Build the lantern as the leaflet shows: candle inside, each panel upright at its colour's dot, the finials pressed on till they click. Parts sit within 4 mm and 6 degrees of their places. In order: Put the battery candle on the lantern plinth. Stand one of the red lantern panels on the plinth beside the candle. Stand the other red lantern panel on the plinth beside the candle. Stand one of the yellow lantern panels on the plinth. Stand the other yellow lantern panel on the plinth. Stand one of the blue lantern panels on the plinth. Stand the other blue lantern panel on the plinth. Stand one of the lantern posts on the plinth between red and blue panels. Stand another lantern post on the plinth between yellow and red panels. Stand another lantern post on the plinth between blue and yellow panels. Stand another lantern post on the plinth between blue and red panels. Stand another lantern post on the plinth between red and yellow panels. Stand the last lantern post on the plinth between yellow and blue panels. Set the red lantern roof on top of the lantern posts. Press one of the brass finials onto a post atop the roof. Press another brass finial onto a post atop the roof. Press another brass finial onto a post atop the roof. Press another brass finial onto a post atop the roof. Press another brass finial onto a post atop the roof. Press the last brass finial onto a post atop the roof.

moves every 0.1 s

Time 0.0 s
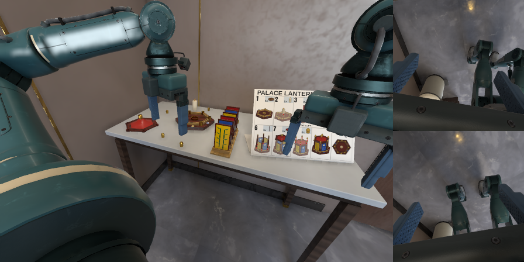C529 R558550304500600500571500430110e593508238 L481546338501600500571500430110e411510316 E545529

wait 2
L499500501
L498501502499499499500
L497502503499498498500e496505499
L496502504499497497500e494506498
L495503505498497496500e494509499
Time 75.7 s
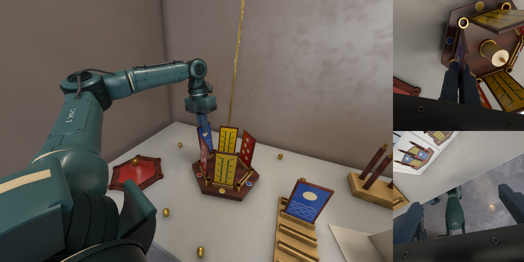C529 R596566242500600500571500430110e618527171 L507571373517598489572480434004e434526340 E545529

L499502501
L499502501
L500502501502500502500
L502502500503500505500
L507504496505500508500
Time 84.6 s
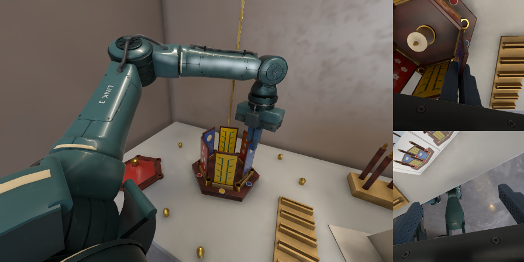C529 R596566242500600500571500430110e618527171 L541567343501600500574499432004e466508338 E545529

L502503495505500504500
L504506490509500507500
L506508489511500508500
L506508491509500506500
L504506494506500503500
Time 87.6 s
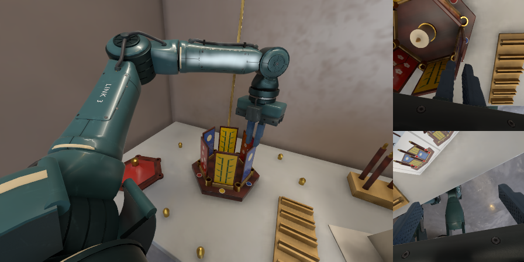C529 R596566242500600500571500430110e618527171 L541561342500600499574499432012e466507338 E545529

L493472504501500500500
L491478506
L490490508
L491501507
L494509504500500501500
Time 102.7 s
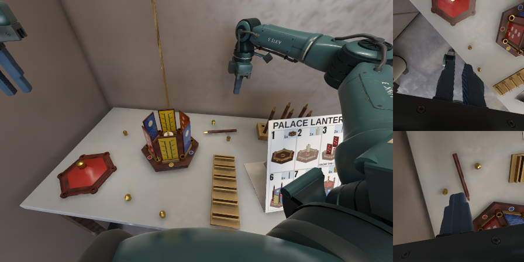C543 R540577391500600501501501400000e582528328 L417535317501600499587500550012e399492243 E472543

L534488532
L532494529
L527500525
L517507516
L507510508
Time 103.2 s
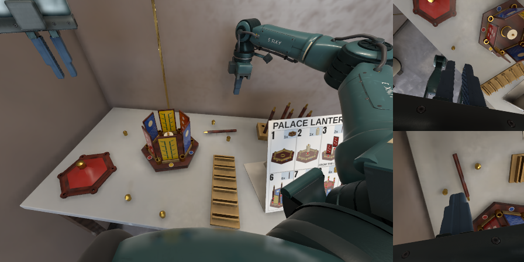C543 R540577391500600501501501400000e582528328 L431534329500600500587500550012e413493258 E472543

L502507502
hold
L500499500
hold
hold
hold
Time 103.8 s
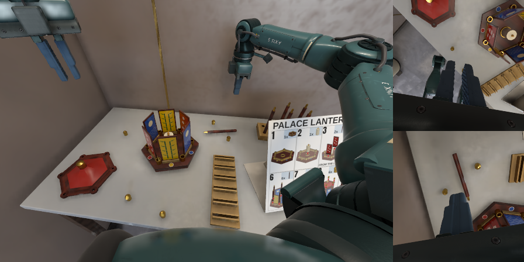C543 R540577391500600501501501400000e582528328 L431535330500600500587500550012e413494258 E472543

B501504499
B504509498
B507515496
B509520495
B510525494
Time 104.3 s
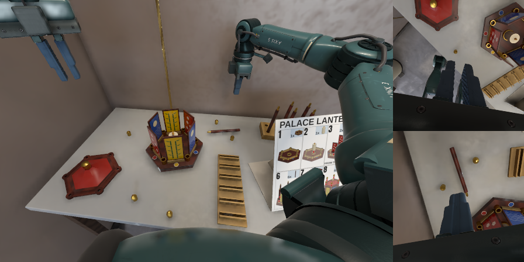C543 R540577391500600501501501400000e583528329 L431535330500600500587500550012e414494258 E472543

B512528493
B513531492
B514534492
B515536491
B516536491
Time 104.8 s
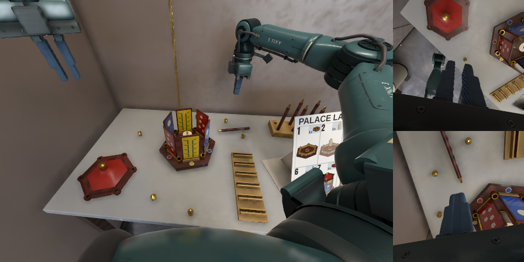C543 R540577391500600501501501400000e582528328 L431535330500600500587500550012e413494258 E472543

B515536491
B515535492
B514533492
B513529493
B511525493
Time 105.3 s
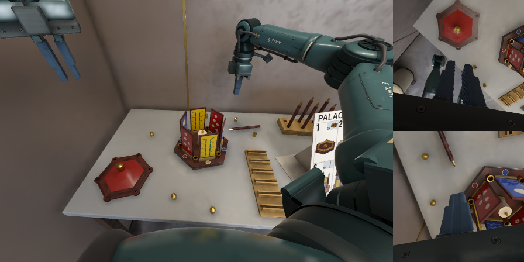C543 R540577391500600501501501400000e583528328 L431535330500600500587500550012e413494258 E472543

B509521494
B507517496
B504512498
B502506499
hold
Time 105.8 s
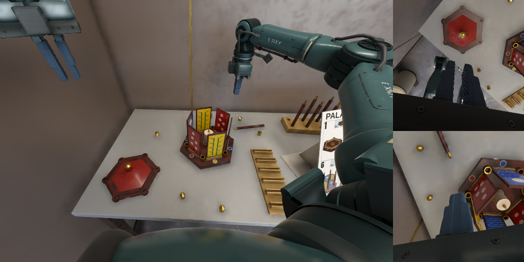C543 R540577391500600501501501400000e582528328 L431535330500600500587500550012e413494258 E472543

hold
hold
hold
R502495501500500500534
R506492502500501500500
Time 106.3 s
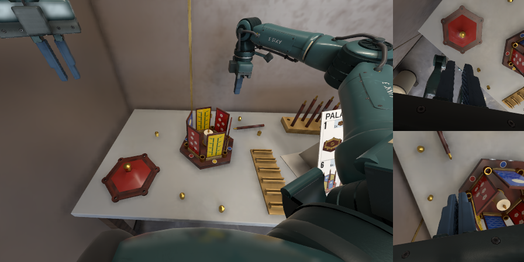C543 R540576391500600501501501400007e582528328 L431535330500600500587500550012e413494258 E472543

R509494503500508501500
R512500503500515502500
R513505504500521502500
R513508504501526502500
R512509504501528503500
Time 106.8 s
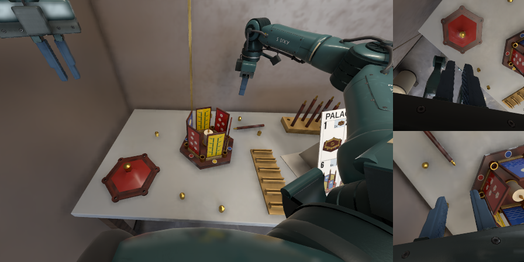C543 R547577393497600502466501406034e585529327 L431535330500600500587500550012e413494258 E472543

R512508504502529503500
R511508504502529503500
R510509504502528503500
R510509504502529502500
R510509504503529502500
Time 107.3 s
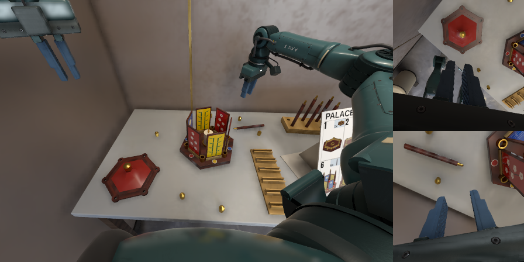C543 R552582395494599508422501437034e590532324 L431535330500600500587500550012e413494258 E472543

R510509504503529502500
R510509504503529501500
R509509504503528501500e506499495
R509509504504528501500
R509508503504529500500
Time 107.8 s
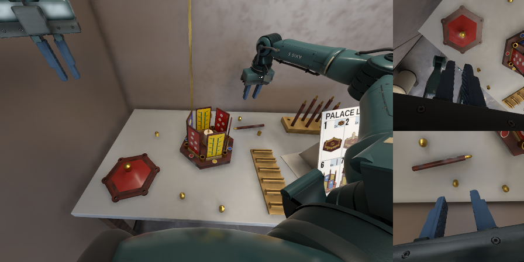C543 R558586398498599517401501486034e594533322 L431535330500600500587500550012e413494258 E472543

R510509503503529500500
R510509503503529500500
R509509503504529499500
R509510502504529499500
R509511502503529499500
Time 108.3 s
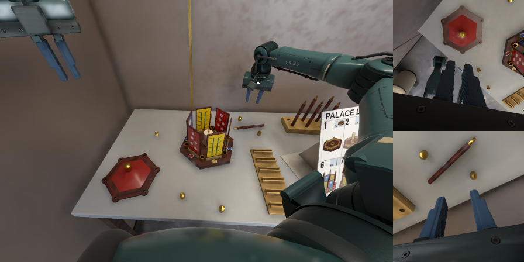C543 R563592399509597521408500540034e595534322 L431535330500600500587500550012e413494258 E472543

R509511502503529498500
R509511502503528498500
R508512501503528498500
R508512501503529497500e489498507
R508513501502529497500e487500508
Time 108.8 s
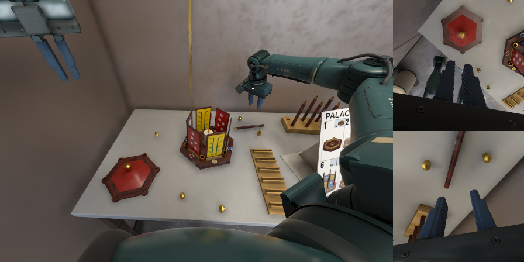C543 R567598400524596517442500581034e590535325 L431535330500600500587500550012e413494258 E472543

R507513501502529497500e485503509
R507515499501529497500
R507517499501527497500
R507527500501518497500
R507536501501508498500
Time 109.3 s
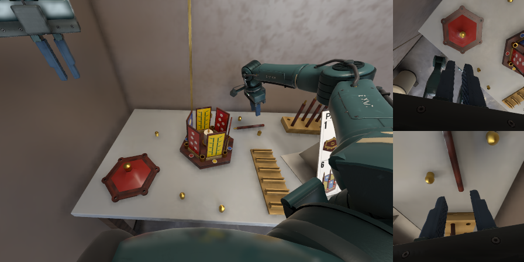C543 R571609400534594506482500598034e582539329 L431535330500600500587500550012e413494258 E472543

R504532501
R502521501
R500510500500500501500
R500503500
hold
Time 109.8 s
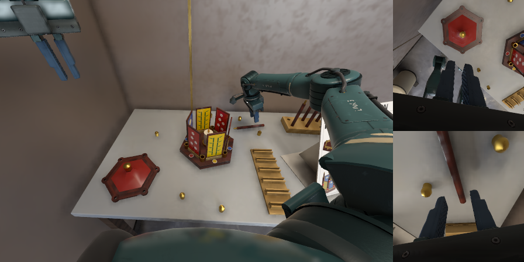C543 R572618400533594506483500599034e580543330 L431535330500600500587500550012e413494258 E472543

hold
R500507500
R501515500
R501523500
R501526500
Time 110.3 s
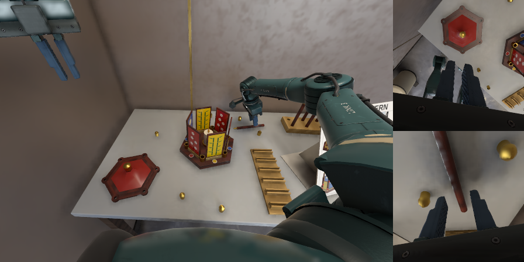C543 R572625400533594505483500599034e578546331 L431535330500600500587500550012e413494258 E472543

R500521500
R500512500
R500506500
R499503500
R499502500
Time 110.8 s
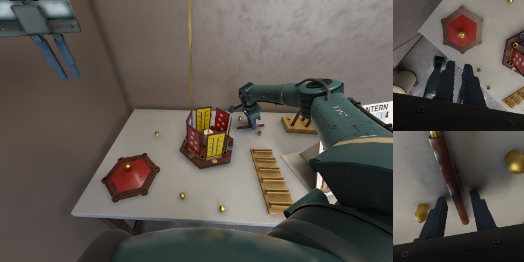C543 R572630400533594506483500599034e576549331 L431535330500600500587500550012e413494258 E472543

R500501500
hold
R500500500500500500466
hold
hold
hold
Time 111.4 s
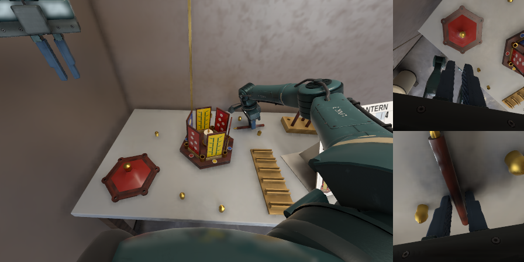C543 R572630400533594506483500599017e576549331 L431535330500600500587500550012e413494258 E472543

hold
hold
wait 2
R500498500
R500495500
R500491500
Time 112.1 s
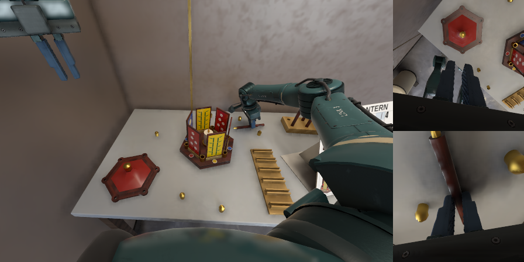C543 R572629400533594506483500599013e577549331 L431535330500600500587500550012e413494258 E472543

R500487500
R500478500
R499469499
R495459497500499501500
R491453494499498504500
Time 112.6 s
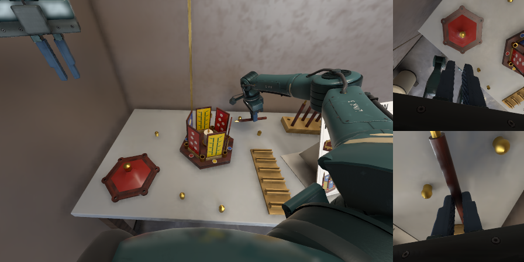C543 R571615400533594506482500598013e582542330 L431535330500600500587500550012e413494258 E472543

R486451491498495508500
R481453489497493512500e516480491
R475457485496491514500
R471459481495490515500
R467463478494490516500
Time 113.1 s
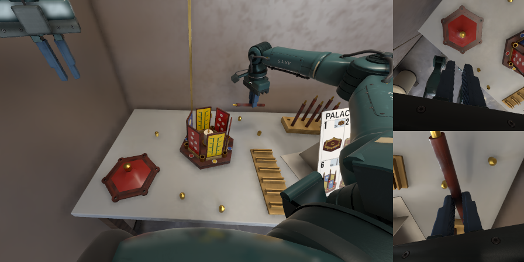C543 R560591392511599504469500595013e591533324 L431535330500600500587500550012e413494258 E472543

R463467476493490517500
R460471474492489517500
R458475471491488517500
R456479469490488517500
R455482468490489517500
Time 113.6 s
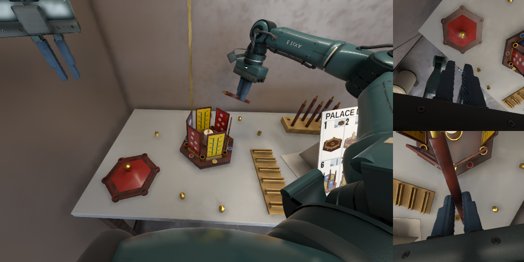C543 R539575378481598489449500586013e593532323 L431535330500600500587500550012e413494258 E472543

R455485468489489517500
R454487467488488517500e492498505
R454489466487488516500e489499507
R454490466486488516500
R455491466486488515500
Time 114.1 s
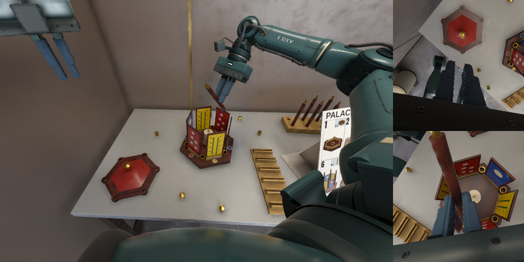C543 R515568359460583462431500573013e588532326 L431534330500600500587500550012e413494258 E472543

R455491466486488514500
R455491465486489513500
R456491466485489512500
R457491466485489511500
R457491467486490510500
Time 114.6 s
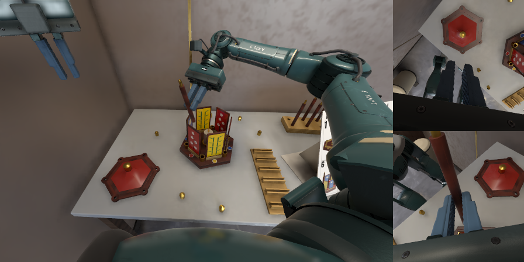C543 R494563342454562436418500558013e576536332 L431534330500600500587500550012e413494258 E472543

R458492467486491509500
R459494467487491508500
R462500470488492506500
R467505474490494505500
R478510483494497503500e483508502
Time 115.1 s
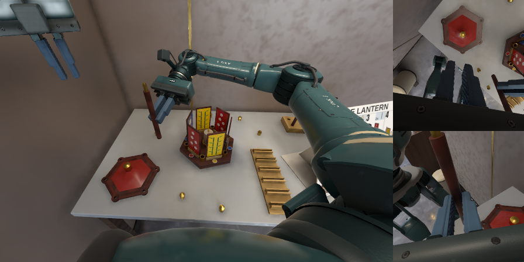C543 R470561324461536415409500542013e560543336 L431534330500600500587500550012e413494258 E472543

R488512492
R496508497
hold
hold
hold
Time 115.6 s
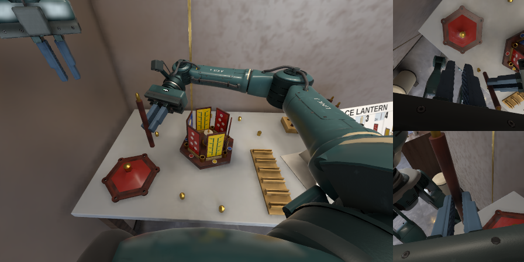C543 R467565321461534415409500542013e557545336 L431535330500600500587500550012e413494258 E472543

L501495500500500500522
L505490499
L516485497500503500500
L527484495500507500500
L539488493500513500500
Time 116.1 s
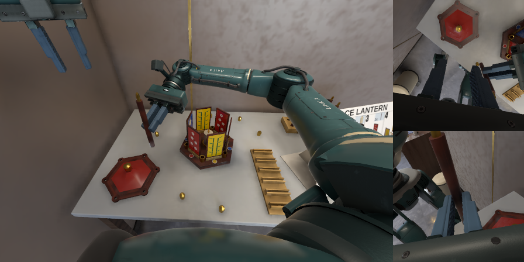C543 R467565321461534415409500542013e557545336 L437530329500600500589500546034e416492259 E472543

L546494492500517500500
L549499491499519500500e519494503
L549503491499519500500e520495504
L545509492500515500500e516498505
L537514493500511499500e511501505
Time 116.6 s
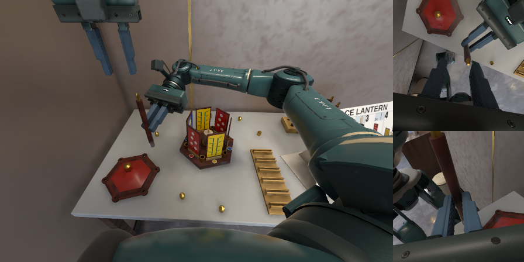C543 R467565321461534415409500542013e557545336 L465530324499600500599501513034e425489261 E472543

L523516495500506499500
L511515498
L503508500500500500500
L500503500
L500500500
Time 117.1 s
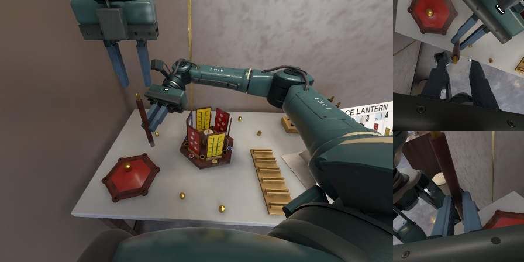C543 R467565321461534415409500542013e557545336 L469535323500600500600500510034e427490262 E472543

hold
L499500500
L498505498500500499500
L496511497500500498500
L497517498
L499520499500500499500
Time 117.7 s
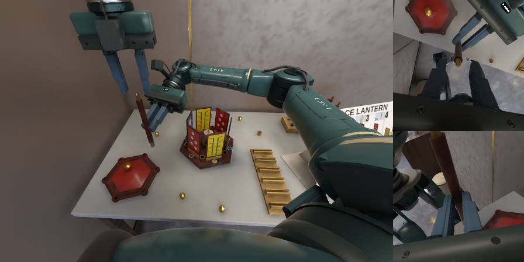C543 R467565321461534415409500542013e557545336 L468538322502600500600499510034e423492262 E472543

L500517500
L500512500
hold
L500502500
L500500500
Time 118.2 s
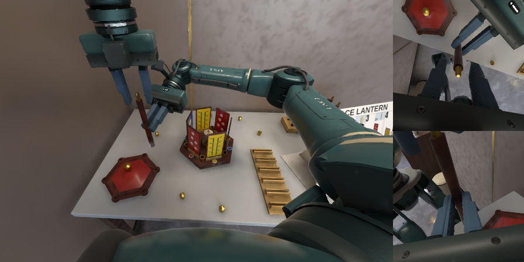C543 R467565321461534415409500542013e557545336 L468545322502600500600498510034e421494263 E472543

L500500500500500500466
hold
hold
hold
hold
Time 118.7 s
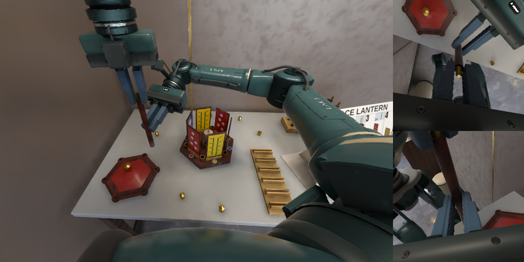C543 R467565321461534415409500542013e557545336 L468545322502600500600498510013e421494263 E472543

hold
hold
hold
R500500500500500500521
hold
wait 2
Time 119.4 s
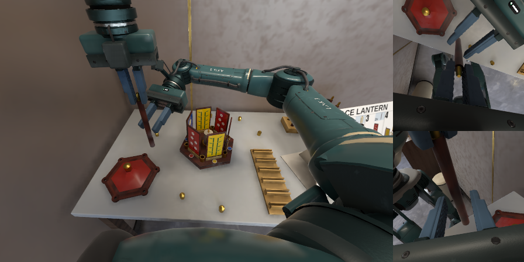C543 R467565321461534415409500542034e557545336 L468545322502600500600498510013e421494263 E472543

hold
hold
R501500503
R504500508
R507500515
R511500523
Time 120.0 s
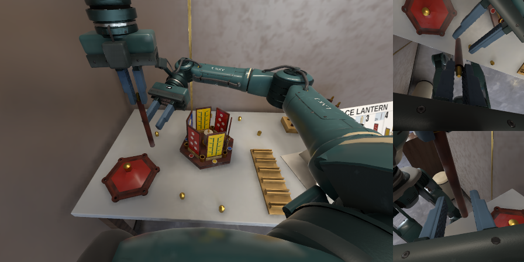C543 R470565326461534415409500542034e557545336 L468545322502600500600498510013e421494263 E472543

R513500528
R514500530
R513494527502500499500
R511484519506500497500
R509480513512500494500
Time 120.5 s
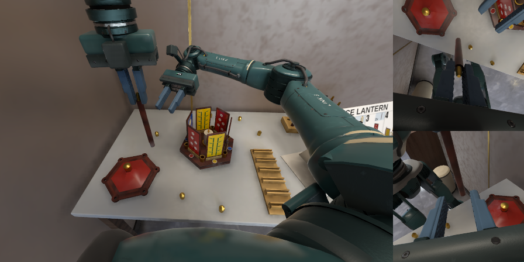C543 R476561339462540417409500542034e555542337 L468545322502600500600498510013e421494263 E472543

R510486513519500491500
R511493515523500489500
R512496516525499489500
R512498516525499489500
R512498517525500488500
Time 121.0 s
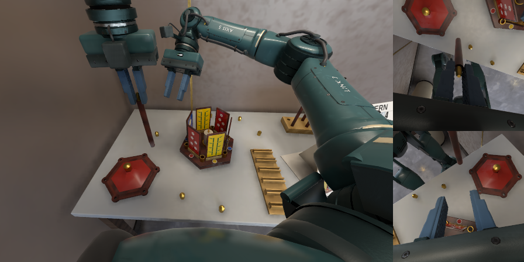C543 R482558348474578443409500541034e557528336 L468545322502600500600498510013e421494263 E472543

R512498518525500488500
R512498518525500489500
R512498518524500489500
R514498519524500488500
R514500520522500489500e504483494
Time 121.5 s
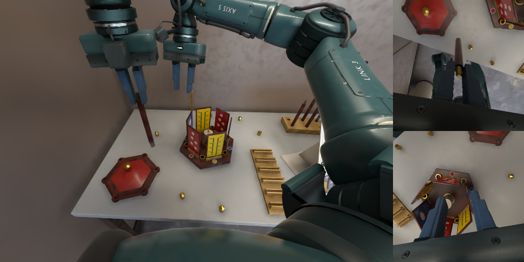C543 R489556358493599484409500541034e559517333 L468545322502600500600498510013e421494263 E472543

R514504520519500491500
R512508516513500494500
R507512510
R503511505
R501506501500500500500
